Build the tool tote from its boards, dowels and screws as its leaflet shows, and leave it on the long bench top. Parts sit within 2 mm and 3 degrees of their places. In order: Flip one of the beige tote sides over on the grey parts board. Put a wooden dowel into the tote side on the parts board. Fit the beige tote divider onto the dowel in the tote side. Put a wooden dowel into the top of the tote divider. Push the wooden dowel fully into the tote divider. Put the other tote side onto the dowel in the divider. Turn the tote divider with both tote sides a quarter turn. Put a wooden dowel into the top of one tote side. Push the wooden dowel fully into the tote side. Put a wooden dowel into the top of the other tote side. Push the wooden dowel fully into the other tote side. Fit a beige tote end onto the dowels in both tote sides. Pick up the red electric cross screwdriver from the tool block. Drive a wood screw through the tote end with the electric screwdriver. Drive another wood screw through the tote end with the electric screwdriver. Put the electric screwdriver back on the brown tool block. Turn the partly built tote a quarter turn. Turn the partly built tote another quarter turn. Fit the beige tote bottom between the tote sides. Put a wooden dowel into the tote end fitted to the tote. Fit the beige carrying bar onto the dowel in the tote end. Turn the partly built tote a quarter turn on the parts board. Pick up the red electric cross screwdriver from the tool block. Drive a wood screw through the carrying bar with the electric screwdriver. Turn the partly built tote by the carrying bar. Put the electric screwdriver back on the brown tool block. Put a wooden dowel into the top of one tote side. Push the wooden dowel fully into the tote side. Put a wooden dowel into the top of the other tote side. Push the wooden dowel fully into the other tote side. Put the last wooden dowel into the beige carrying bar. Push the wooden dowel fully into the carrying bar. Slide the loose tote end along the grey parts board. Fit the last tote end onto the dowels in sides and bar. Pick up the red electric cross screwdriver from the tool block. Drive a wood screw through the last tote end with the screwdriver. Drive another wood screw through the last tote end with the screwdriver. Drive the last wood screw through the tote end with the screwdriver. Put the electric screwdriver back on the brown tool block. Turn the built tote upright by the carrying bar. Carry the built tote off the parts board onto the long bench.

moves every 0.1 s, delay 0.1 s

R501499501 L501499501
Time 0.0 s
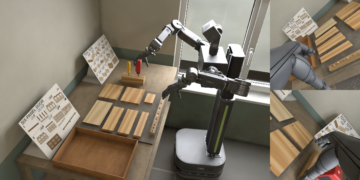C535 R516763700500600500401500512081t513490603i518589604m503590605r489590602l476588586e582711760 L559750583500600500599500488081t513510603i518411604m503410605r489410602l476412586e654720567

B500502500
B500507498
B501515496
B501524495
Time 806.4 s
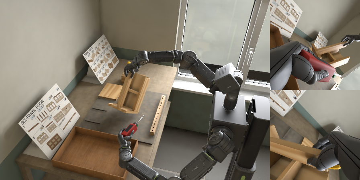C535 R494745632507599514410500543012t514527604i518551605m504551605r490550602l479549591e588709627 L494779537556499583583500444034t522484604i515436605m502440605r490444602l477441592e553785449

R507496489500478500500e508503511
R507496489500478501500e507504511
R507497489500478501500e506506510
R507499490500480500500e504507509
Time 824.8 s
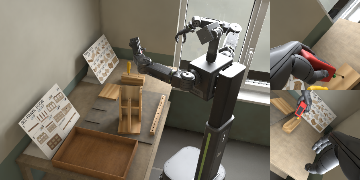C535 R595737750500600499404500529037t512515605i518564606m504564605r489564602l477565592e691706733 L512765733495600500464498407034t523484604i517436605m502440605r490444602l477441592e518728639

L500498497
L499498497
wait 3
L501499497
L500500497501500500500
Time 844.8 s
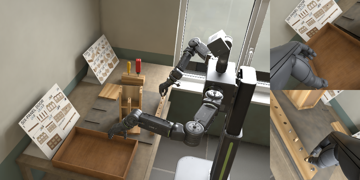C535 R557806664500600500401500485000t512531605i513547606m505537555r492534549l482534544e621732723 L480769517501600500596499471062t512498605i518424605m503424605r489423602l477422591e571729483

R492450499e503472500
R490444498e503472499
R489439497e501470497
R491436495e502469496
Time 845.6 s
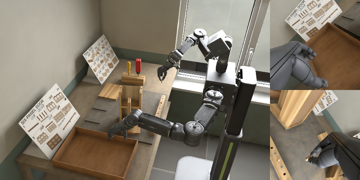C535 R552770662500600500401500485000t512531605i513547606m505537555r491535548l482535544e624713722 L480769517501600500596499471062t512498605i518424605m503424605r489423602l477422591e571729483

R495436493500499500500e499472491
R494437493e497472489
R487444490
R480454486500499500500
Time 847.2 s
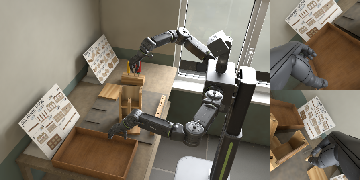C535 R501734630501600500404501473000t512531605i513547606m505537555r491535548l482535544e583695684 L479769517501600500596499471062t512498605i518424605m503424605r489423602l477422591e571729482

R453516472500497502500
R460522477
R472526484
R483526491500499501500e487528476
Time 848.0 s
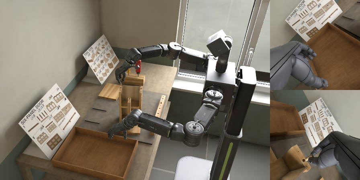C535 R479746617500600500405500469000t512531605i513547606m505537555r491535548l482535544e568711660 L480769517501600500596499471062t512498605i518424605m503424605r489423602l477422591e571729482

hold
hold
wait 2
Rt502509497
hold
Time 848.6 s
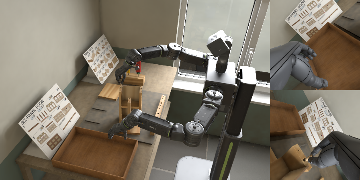C535 R479747617500600500405500469000t512531605i513547606m505537555r491535548l482535544e567712660 L480769517501600500596499471062t512498605i518424605m503424605r489423602l477422591e571729482

R502499502
hold
hold
hold
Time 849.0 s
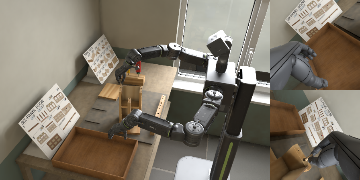C535 R479747617500600500405500469000t513531604i513547606m505537555r491535548l482535544e567712660 L480769517501600500596499471062t512498605i518424605m503424605r489423602l477422591e571729482

R503501501499500501500
R503502501498500502500
R503504501497500504500
R502505502497500504500
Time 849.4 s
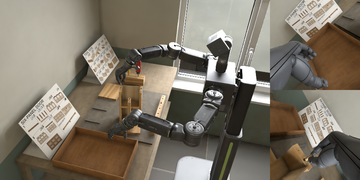C535 R479748617499600499405498469000t513531604i513547606m505537555r491535548l482535544e568712662 L480769517501600500596499471062t512498605i518424605m503424605r489423602l477422591e571729482

R502506502497500504500
R502506501
R502504501
hold
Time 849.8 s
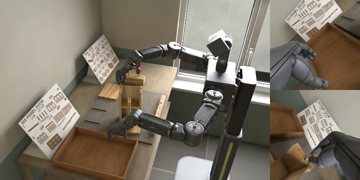C535 R479750618495600496405494469000t513531604i513547606m505537555r491535548l482535544e568713666 L480769517501600500596499471062t512498605i518424605m503424605r489423602l477422591e571729482

hold
R503500501
Rt500506498i501493498l500499501
Rt500505498i501494498m500500501r500500501
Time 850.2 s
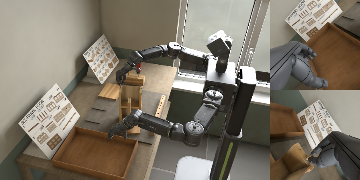C535 R479750618495600496405493469000t513532604i513547606m505537555r491535548l482535544e568714666 L479769517501600500596499471062t512498605i518424605m503424605r489423602l477422591e571729482

Rt500505499m500500502r500500502l500499502
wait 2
R502500501
R501501501
hold
R501501500
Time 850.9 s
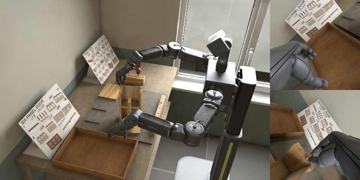C535 R479750618495600496405494469000t513532605i513548606m505537556r491535550l481534546e568714666 L480769517501600500596499471062t512498605i518424605m503424605r489423602l477422591e571729482

Rt500504499i501495499
Rt500501500i500499500
Rt501500500i500501500
Rt501499500i500502500
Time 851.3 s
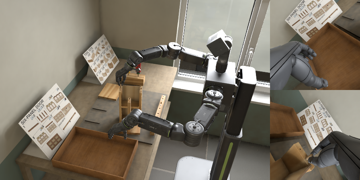C535 R479751618495600496405494469000t512531605i513547606m505537556r491535550l481534546e568714666 L480769517501600500596499471062t512498605i518424605m503424605r489423602l477422591e571729482

Rt501498500i500502500
Rt501498500i500503500
Rt500494500i499506500m500500501r500500501l500500501
Rt500491499i499509499m500500502r500499502
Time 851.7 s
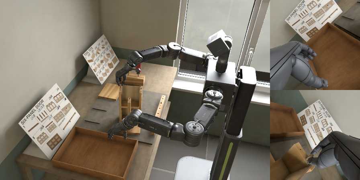C535 R479751617495600496405494469001t513529605i513549606m505537557r491535550l481534546e568714666 L479769517501600500596499471062t512498605i518424605m503424605r489423602l477422591e571729482

Rt500493499i499507499r500498503l500500501
Rm500500502r500499503l500500501
Rt500499500i500501500m500500502l501500501
Rr500500502l501500501
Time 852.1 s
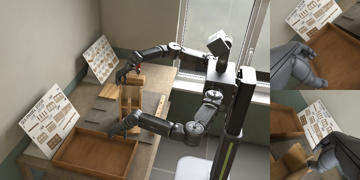C535 R479751617495600496405494469013t513522604i513557605m505537558r491533553l481534547e568714666 L480769517501600500596499471062t512498605i518424605m503424605r489423602l477422591e571729482

Rm500500502l500500501
R502497501r500500501l500500501
R503493501m500500502l500500501
R504489501
R506486501501500499500
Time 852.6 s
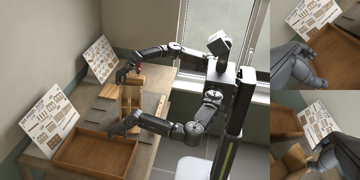C535 R479750617495600496405494469014t513521604i513558605m505537562r491533555l482534549e568714666 L479769517501600500596499471062t512498605i518424605m503424605r489423602l477422591e571729482

R509488502502500498500
R512491502503500497500
R512495503503500497500
R511498503503500497500
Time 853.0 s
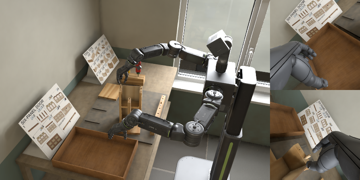C535 R482746618497600498405496469014t513521604i513558605m505537562r491534555l482534549e569711666 L480769517501600500596499471062t512498605i518424605m503424605r489423602l477422591e571729482

hold
hold
R503500501500500499500
hold
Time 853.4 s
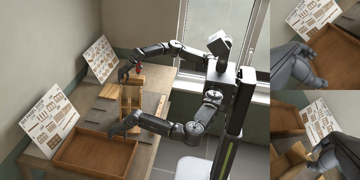C535 R484746618499600500405499469014t513521604i513558605m505537562r491534555l482534549e569710667 L480769517501600500596499471062t512498605i518424605m503424605r489423602l477422591e571729482

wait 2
R502500500
R502501500
R502502500
R502504500
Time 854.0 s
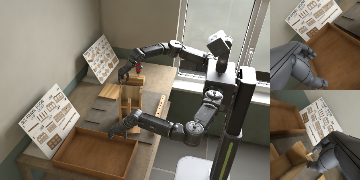C535 R484746618500600500405500469014t513521604i513558605m505537562r491534555l482534549e569710667 L480769517501600500596499471062t512498605i518424605m503424605r489423602l477422591e571729482

R502505501
R502506501
R502506501
R502507501
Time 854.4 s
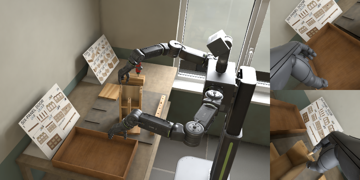C535 R484748618500600500405500469014t513521604i513558605m505537562r491534555l482534549e569711667 L480769517501600500596499471062t512498605i518424605m503424605r489423602l477422591e571729482

R502508501
R501508501i500499500
R501509501
R502510501
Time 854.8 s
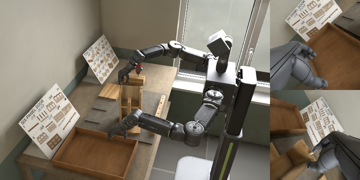C535 R484750618499600500405499469014t513521604i513558605m505537562r491534555l482534549e569712668 L480769517501600500596499471062t512498605i518424605m503424605r489423602l477422591e571729482

R502511501
R502512501
R501512501e499503497
R501513501
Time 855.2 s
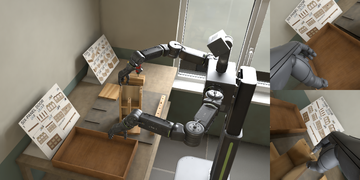C535 R484751618499600500405499469014t513521604i513558605m505537562r491534555l482534549e569713668 L480769517501600500596499471062t512498605i518424605m503424605r489423602l477422591e571729483

R502513501i500499501
R502514501
R502516501
R501519502
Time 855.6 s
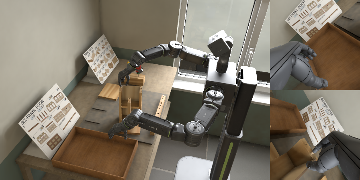C535 R484752618498600499405498469014t513521604i512558605m505537562r491534555l482534549e569713668 L480769517501600500596499471062t512498605i518424605m503424605r489423602l477422591e571729483

R500501501500500499500
R500501501501500498500
hold
hold
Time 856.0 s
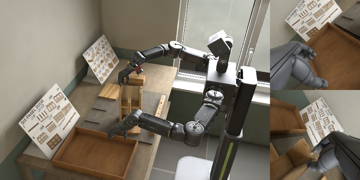C535 R483752618497600499405497469013t513521604i513556605m505537562r491533555l482534549e569713668 L479769517501600500596499471062t512498605i518424605m503424605r489423602l477422591e571729483

hold
Ri500502501
Ri500502500
R502500501500500498500
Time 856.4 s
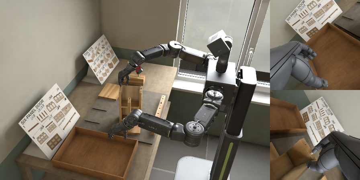C535 R484752618498600500405498469013t513521604i513557606m505537562r491534555l482534549e569713668 L480769517501600500596499471062t512498605i518424605m503424605r489423602l477422591e571729482

R502497501
R502491501
R502483501i500501500
R502478500
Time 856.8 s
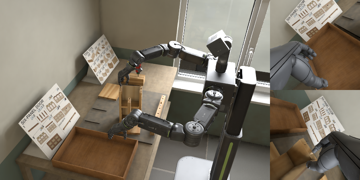C535 R484750618500600500405500469014t513521604i513558606m505537562r491534555l482534549e569712668 L479769517501600500596499471062t512498605i518424605m503424605r489423602l477422591e571729482

R502479500
R502484501
R502491501i500499500
hold
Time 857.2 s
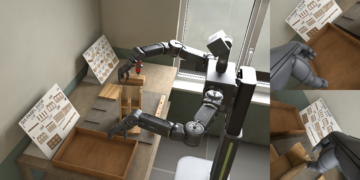C535 R484744618500600500405500469014t513521604i513558606m505537562r491534555l482534549e569710666 L480769517501600500596499471062t512498605i518424605m503424605r489423602l477422591e571729482

hold
hold
R508499503i500499500l501499501
R516500507500501500500t500505499i500494499m500500499r500500499l501499500
R528499514500502500500t500502500i500498500m499500500r500500501l500499501e512490531
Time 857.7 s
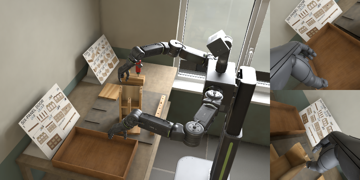C535 R484744618500600500405500469013t513521604i513557606m505537562r491533555l482533549e569709666 L479769517501600500596499471062t512498605i518424605m503424605r489423602l477422591e571729482

R540500519500503500500t500503499i500496499m499500500r500501500e519487542
R551500524500504500500t500499500i500502500m500500501l500500501e525485548
R558500526500504500500e530487550
R560499528500504499500t500499501e533489548
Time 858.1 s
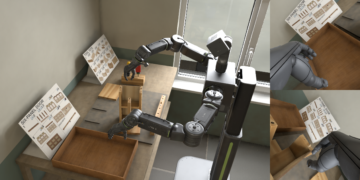C535 R495744623499600500404499472008t513524604i513553605m505537562r491534555l482533550e576705680 L479769517501600500596499471062t512498605i518424605m503424605r489423602l477422591e571729482

R561499528500504499500r500499500e535491545
R561500528500504498500e536494542
R561500528500504499500e538495539
R561500528500504499500
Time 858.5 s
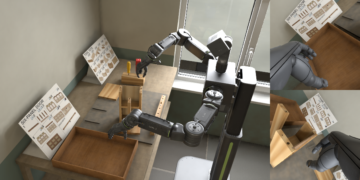C535 R516744632499600500403499477011t513523605i513556605m505537563r491534555l482533550e588701696 L480769517501600500596499471062t512498605i518424605m503424605r489423602l477422591e571729482

R560501528500504499500
R556506525500504499500
R549514523500504498500
R538528518
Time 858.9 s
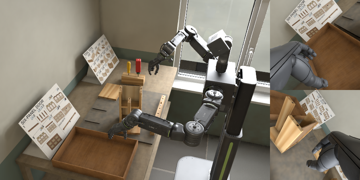C535 R536744641498600500402498481011t513523605i513556605m505537563r492533555l482533550e602702709 L480769517501600500596499471062t512498605i518424605m503424605r489423602l477422591e571729482

R528541513501502499500e515518515
R519553509501501499500e506523511
R514559506e500525508
R512562505
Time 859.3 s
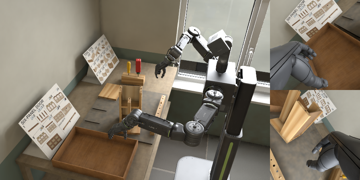C535 R546756646499600500401499484011t513523605i513556605m505537563r492533555l482533550e609707715 L480769517501600500596499471062t512498605i518424605m503424605r489423602l477422591e571729483

R512563505500501500500
R512563505
R511563506
R510560505e497534502
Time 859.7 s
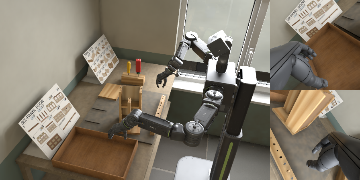C535 R550778648500600500401500485011t513523605i513556605m505537563r492533555l482533550e608719717 L480769517501600500596499471062t512498605i518424605m503424605r489423602l477422591e571729483

R509556504e496530500
R507547503
R505539502
R503527501
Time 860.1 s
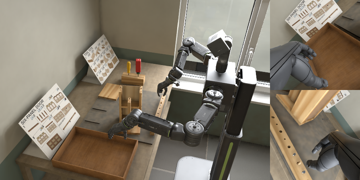C535 R553798649500600500401500485011t513523605i513556605m505537563r492533555l482533550e607730718 L480769517501600500596499471062t512498605i518424605m503424605r489423602l477422591e571729483

R502518501
hold
hold
R501500500
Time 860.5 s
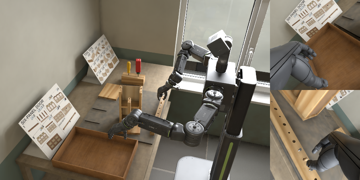C535 R553806649500600500401500485011t513523605i513556605m505537563r492533555l482533550e607735717 L480769517501600500596499471062t512498605i518424605m503424605r489423602l477422591e571729483

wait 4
R500500500
hold
hold
hold
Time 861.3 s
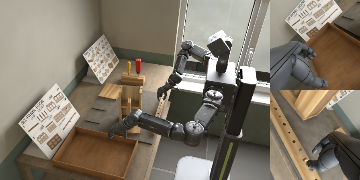C535 R553806649500600500401500485011t513523605i513556605m505537563r492533555l482533550e606735717 L480769517501600500596499471062t512498605i518424605m503424605r489423602l477422591e571729483

R501501500
R502503500
R502506500500501500500
R502509500
R501511500
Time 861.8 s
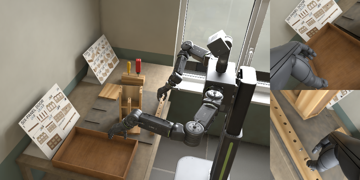C535 R553807649500600500401500486011t513523605i513556605m505537563r492533555l482533550e606736717 L480769517501600500596499471062t512498605i518424605m503424605r489423602l477422591e571729483

R501512500
R501510501499500500500
R502507501
hold
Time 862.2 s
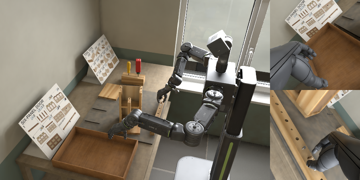C535 R553811649500600500401500486011t513523605i513556605m505537563r492533555l482533550e605738716 L480769517501600500596499471062t512498605i518424605m503424605r489423602l477422591e571729483

R501501500500500500500
hold
Rt500503500i500498500
Rt500505500i500496500
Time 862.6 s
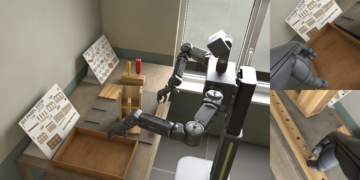C535 R553812649500600500401500486011t513523605i513556605m505537563r492533555l482533550e606739716 L480769517501600500596499471062t512498605i518424605m503424605r489423602l477422591e571729483

Rt500505500
Rt500505500i500496500
Rt500505500i500496500
Rt499505500i500496500
